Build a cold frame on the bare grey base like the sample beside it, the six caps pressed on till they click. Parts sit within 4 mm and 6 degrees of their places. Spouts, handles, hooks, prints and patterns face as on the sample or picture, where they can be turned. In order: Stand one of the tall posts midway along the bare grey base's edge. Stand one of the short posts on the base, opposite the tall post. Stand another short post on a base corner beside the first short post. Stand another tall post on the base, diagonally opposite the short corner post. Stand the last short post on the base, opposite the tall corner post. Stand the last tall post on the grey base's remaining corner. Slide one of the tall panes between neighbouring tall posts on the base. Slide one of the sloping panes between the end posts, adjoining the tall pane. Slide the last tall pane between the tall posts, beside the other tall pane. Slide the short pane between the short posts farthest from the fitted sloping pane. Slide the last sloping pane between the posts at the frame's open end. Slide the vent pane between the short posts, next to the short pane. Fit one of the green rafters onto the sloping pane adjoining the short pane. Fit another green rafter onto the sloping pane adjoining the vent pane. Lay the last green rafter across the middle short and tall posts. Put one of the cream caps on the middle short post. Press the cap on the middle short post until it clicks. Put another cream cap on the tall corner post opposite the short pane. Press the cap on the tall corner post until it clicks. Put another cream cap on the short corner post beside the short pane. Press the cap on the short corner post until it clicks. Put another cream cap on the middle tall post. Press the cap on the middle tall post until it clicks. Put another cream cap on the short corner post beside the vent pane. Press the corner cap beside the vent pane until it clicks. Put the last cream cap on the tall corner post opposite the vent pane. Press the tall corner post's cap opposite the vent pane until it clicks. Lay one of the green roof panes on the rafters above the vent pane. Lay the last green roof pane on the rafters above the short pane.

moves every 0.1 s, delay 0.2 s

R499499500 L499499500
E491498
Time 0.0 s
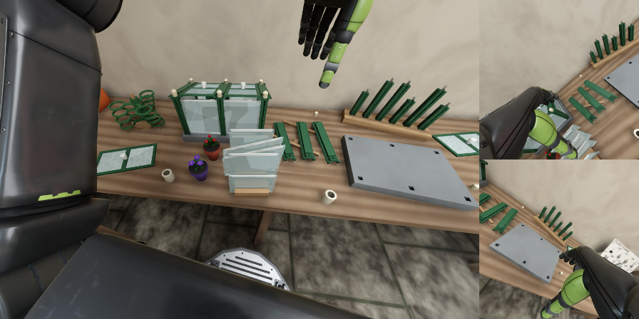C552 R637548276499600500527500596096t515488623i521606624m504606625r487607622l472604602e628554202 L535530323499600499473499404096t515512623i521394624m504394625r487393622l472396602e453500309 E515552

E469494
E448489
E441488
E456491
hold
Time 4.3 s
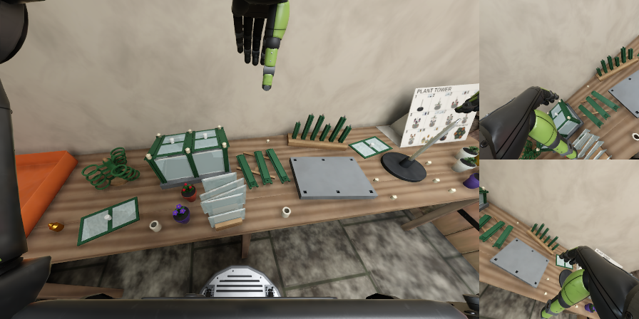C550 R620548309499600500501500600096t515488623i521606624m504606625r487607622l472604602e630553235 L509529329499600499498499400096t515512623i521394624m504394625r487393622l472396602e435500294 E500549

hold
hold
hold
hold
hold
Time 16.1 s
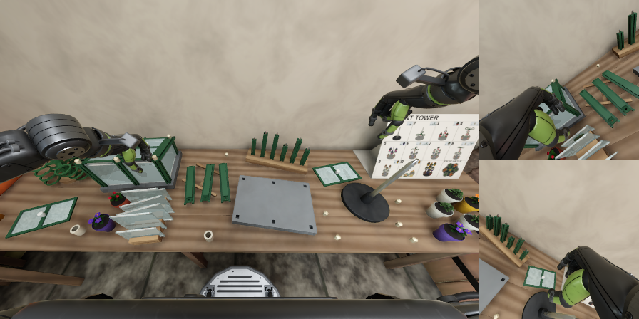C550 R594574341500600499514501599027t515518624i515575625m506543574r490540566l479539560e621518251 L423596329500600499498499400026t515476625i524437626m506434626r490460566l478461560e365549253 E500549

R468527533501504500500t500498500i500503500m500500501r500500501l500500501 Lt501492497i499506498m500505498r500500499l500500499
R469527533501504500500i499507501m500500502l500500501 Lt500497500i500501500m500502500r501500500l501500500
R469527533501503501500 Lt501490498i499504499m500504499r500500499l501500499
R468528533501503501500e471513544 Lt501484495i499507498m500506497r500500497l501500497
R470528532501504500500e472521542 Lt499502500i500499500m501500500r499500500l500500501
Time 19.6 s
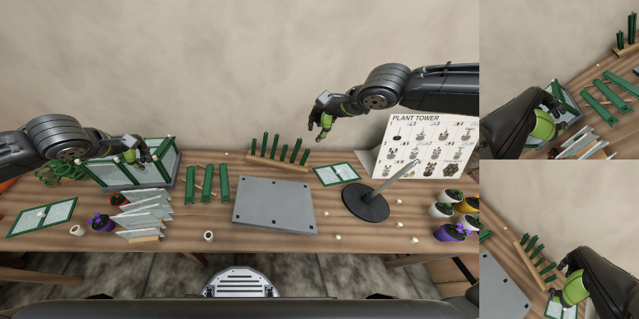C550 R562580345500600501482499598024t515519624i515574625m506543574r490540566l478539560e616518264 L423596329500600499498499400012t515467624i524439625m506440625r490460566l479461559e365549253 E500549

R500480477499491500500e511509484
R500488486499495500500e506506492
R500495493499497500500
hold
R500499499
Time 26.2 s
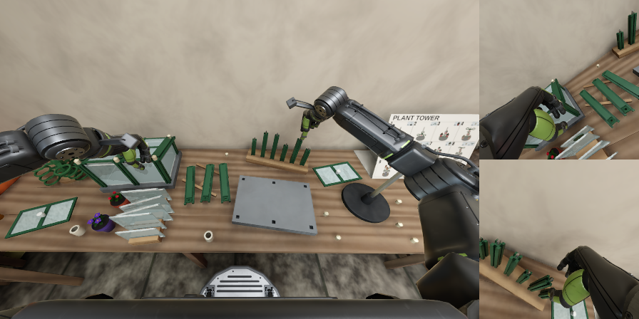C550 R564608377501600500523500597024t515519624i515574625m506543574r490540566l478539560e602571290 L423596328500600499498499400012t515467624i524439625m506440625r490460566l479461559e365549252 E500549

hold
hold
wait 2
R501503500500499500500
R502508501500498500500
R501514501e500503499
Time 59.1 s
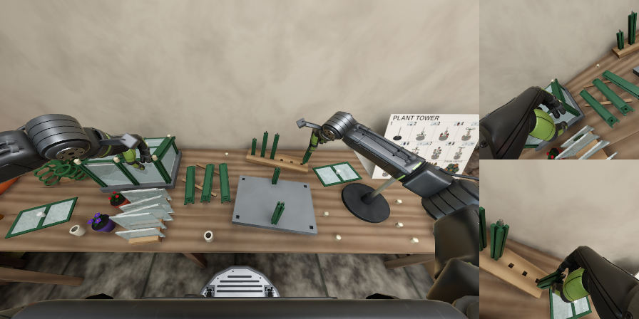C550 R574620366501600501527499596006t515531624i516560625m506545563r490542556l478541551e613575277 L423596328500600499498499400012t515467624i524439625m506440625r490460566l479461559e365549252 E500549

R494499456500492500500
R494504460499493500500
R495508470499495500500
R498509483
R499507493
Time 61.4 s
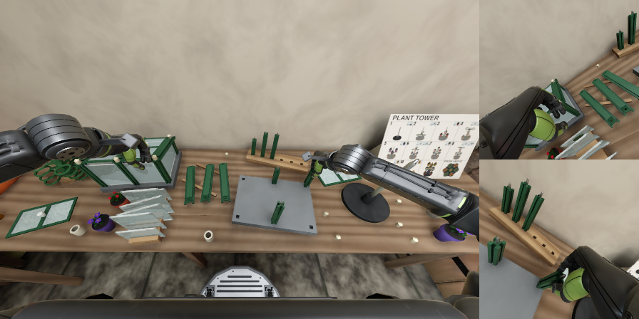C550 R571629342500600500517500599006t515531624i516560625m506545563r490543556l478542551e622574262 L423596329500600499498499400012t515467624i524439625m506440625r490460566l479461559e365549253 E500549

hold
hold
hold
hold
R500503498t504529488i505473488l500500501
R500506498t505535484i507468484
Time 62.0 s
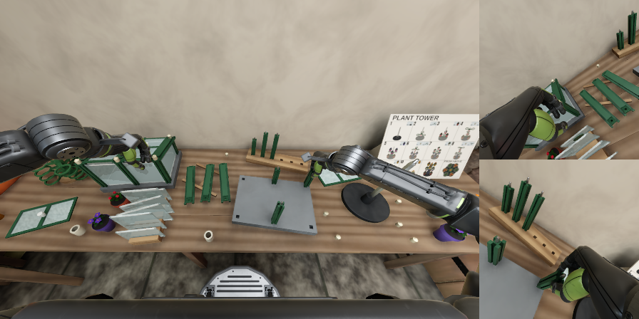C550 R571629342500600500517500599006t515532624i516560625m506545563r490543556l478542551e621574263 L423596329500600499498499400012t515467624i524439625m506440625r490460566l479461559e365549253 E500549

R501509498i507467483
R501510498
R501511498
R501511497
R501510497
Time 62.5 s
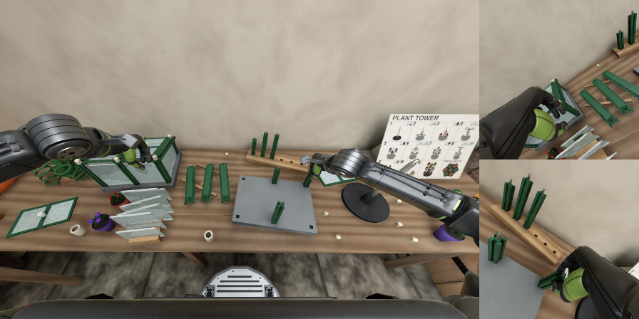C550 R571633342500600501516499599005t515533624i516560625m506545563r490543556l478542551e621576262 L423596329500600499498499400012t515467624i524439625m506440625r490460566l479461559e365549253 E500549

R501512497
hold
hold
hold
hold
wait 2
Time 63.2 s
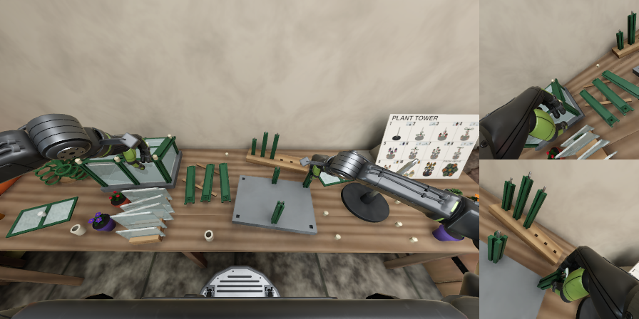C549 R571633343500600502517498599005t515533624i516560625m506545563r490543556l478542551e621576263 L423596329500600499498499400012t515467624i524439625m506440625r490460566l479461559e365549254 E500549

R501509498
R501506498
R500503499
R500501499
R500500499499500500500
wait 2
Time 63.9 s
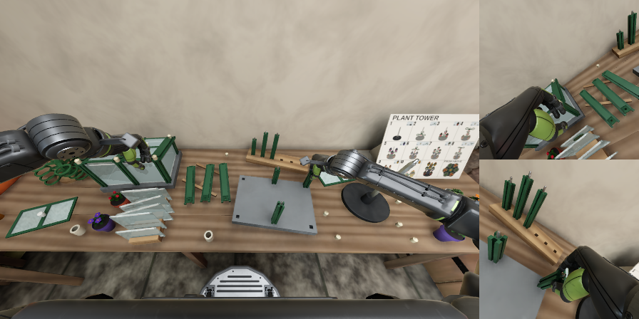C550 R571633342501600500517500599005t515533624i516560625m506545563r490543556l478542551e621576262 L423596329500600499498499400012t515467624i524439625m506440625r490460566l479461559e365549253 E500549

R500500498t501518494i503482493
Rt501500500i500499500
Rt500498500i500502500
Rt500496500i500504500
Rt500490500i500510500m500500502r500499502l500499501
Rt500490500i500512500m500498507r500497503l500500503
Rt500493500i500508500m500499505r500498506l500499504
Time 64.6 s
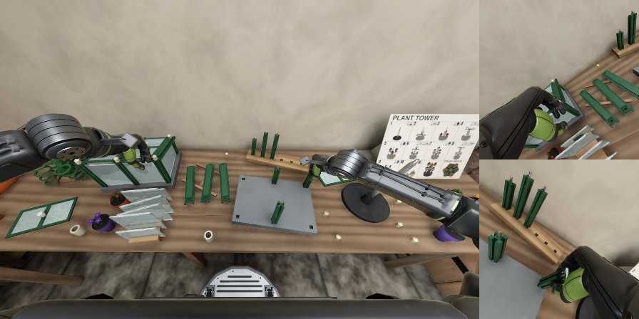C550 R571633342501600500517500599010t515529624i515564625m506545563r490543556l478542551e621576262 L423596329500600499498499400012t515467624i524439625m506440625r490460566l479461559e365549253 E500549

Rt500498500i500502500m500500506r500499504
Rm500500506r500500503l501498504
Rr500500502
Rr500500502l501499503
Rr500500502
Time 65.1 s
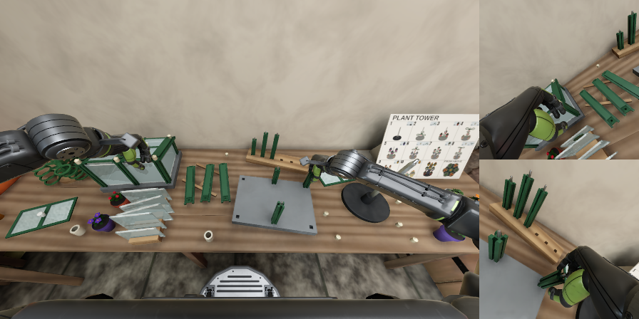C550 R571633342501600500517500599022t515521624i515573625m507544572r490540562l478540557e621576262 L423596329500600499498499400012t515467624i524439625m506440625r490460566l479461559e365549253 E500549

Rr500500502l500500502
R500498499t500499500i500501500r500500502
R500495499t500498500i500502500
R500489499
R500483499
R500477499
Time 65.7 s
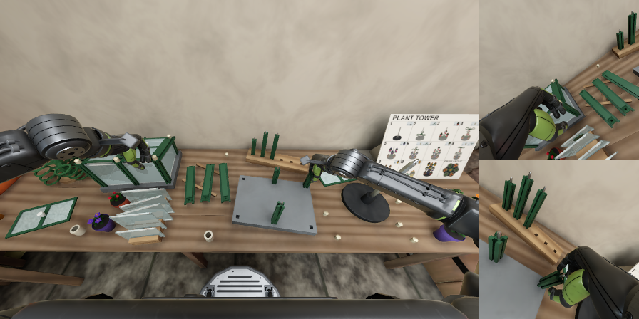C550 R571631342500600500517500599024t515520624i515574626m507544574r490540566l478539560e621575262 L423596329500600499498499400012t515467624i524439625m506440625r490460566l479461559e365549253 E500549

R497475502
R493474507500501500500e496492513
R485475515e489497523
R476477524500502500500
R470479530500502500500
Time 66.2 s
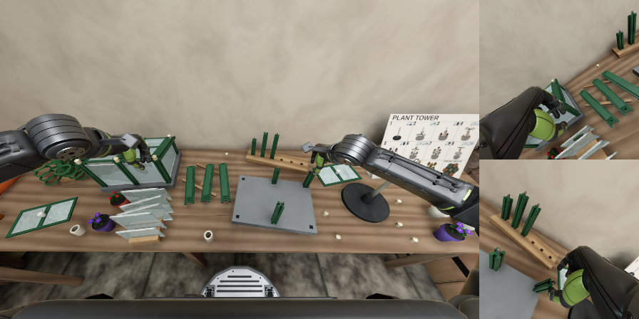C550 R567618346501600500518500598025t515519624i515574626m507544574r490540566l478539560e620572268 L423596329500600499498499400012t515467624i524439625m506440625r490460566l479461559e365549253 E500549

R467480533500502500500
R467482533500502500500
R467483533501502500500
R467483533501502500500
R467483533500502500500
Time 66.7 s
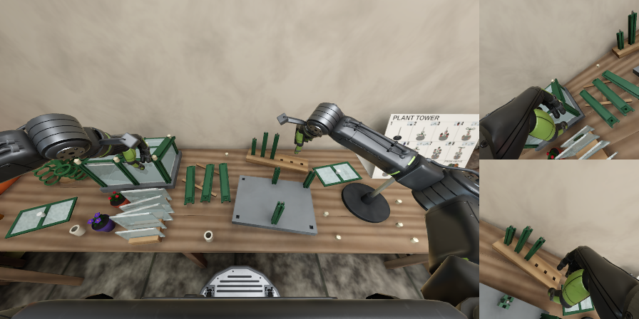C550 R550608364501600500521500598025t515519624i515574626m507544574r490540566l478539560e602573289 L423596328500600499498499400012t515467624i524439625m506440625r490460566l479461559e365549253 E500549

R467486533500502500500e459489528
R467490534501502500500e457488525
R470498531501502500500e458492520
R476509525501502501500
R485514515501502500500
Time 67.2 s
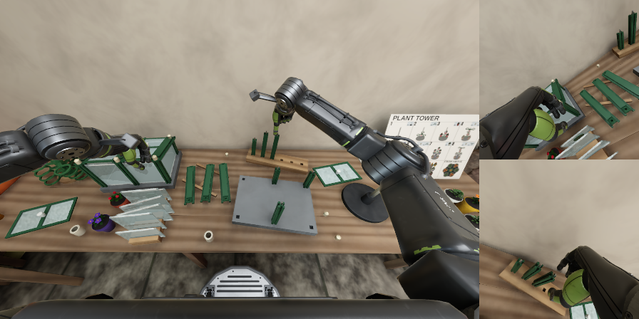C550 R532602383501600499525500597025t515519624i515574626m507544574r490540566l478539560e580568304 L423596328500600499498499400012t515467624i524439625m506440625r490460566l479461559e365549252 E500549

R494515506
R500511501
hold
hold
hold
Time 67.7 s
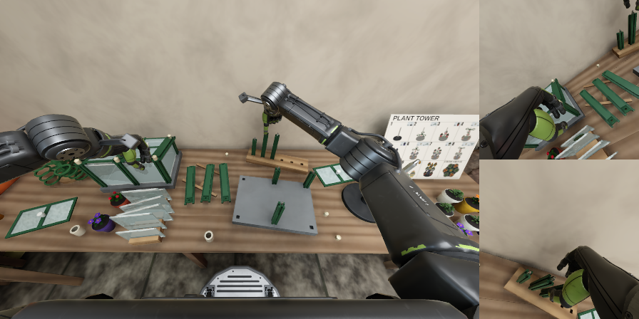C550 R528608388502600500527500596025t515519624i515574626m507544574r490540566l478539560e573570306 L423596328500600499498499400012t515467624i524439625m506440625r490460566l479461559e365549252 E500549

hold
hold
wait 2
R502500500501499501500
R502502501501497501500
R503506501500495500500
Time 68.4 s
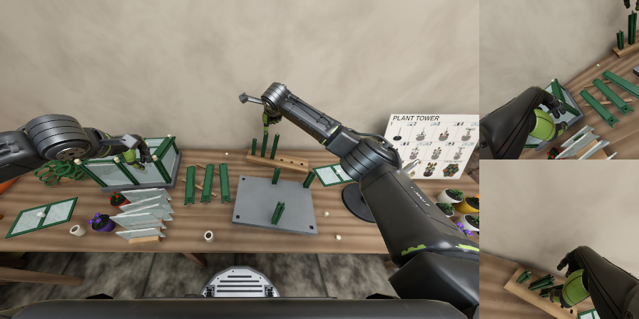C550 R528608388501600501526499596025t515519624i515574626m507544574r490540566l478539560e573570306 L423596328500600499498499400012t515467624i524439625m506440625r490460566l479461559e365549252 E500549

R504510501500495500500
R503514501501496501500
R502516500
R501514499500500500500
R501512499
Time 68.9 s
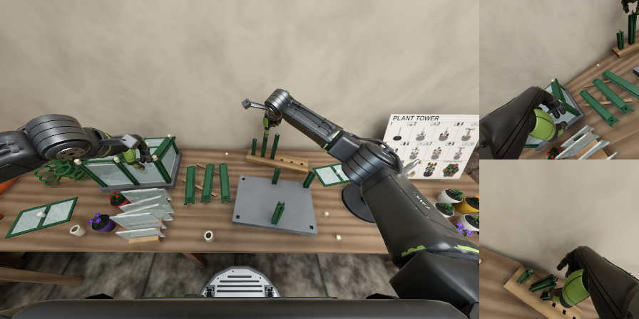C550 R529615389500600501519499598025t515519624i515574626m507544574r490540566l478539560e575574304 L423596328500600499498499400012t515467624i524439625m506440625r490460566l479461559e365549252 E500549

R501509499
R501506499
R501503499
hold
hold
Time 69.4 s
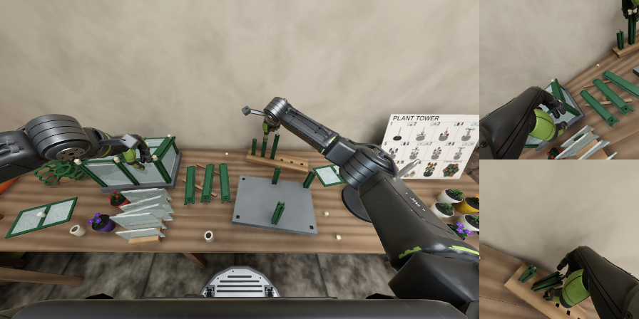C550 R529619389500600501519499598025t515519624i515574626m506544574r490540566l478539560e574576304 L423596328500600499498499400012t515467624i524439625m506440625r490460566l479461559e365549252 E500549

hold
Rt500505500i500495500
hold
Rt500505500i500495500
Rt500504500i500495500
Rt500504500i500495500
Ri500495500
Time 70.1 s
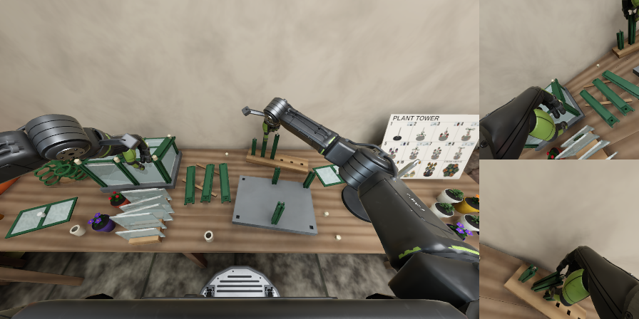C550 R529620389500600501519499598017t515524624i516569626m507544574r490540566l478539560e574576304 L423596328500600499498499400012t515467624i524439625m506440625r490460566l479461559e365549252 E500549

Rt500504500i500494500
Rt500504500i500494500
Rt500504500i500494500
Rt500499500
Rt500507498i501492497l501500499
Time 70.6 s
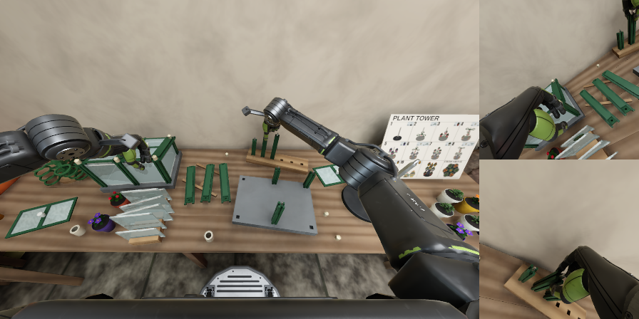C550 R529620389500600501519499598009t515529624i516562626m507544574r490540566l478539560e574576304 L423596328500600499498499400012t515467624i524439625m506440625r490460566l479461559e365549252 E500549

Rt501515495i502486494m500500497r500500497l501500497
Rt502522493i503482492
Rm500500497r500500497
Ri503482493m500500497r500500497l501500497
Rm500500497
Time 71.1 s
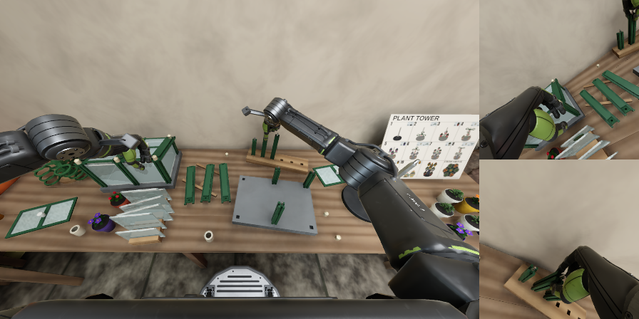C550 R529620389500600501519499598006t515530624i516559625m507544571r490540563l479539557e574576304 L423596328500600499498499400012t515467624i524439625m506440625r490460566l479461559e365549252 E500549

Rm500500497r500500497
Rm500500497r500500497l500500498
hold
R501496498m500500497r500501498l500500498
R501490498
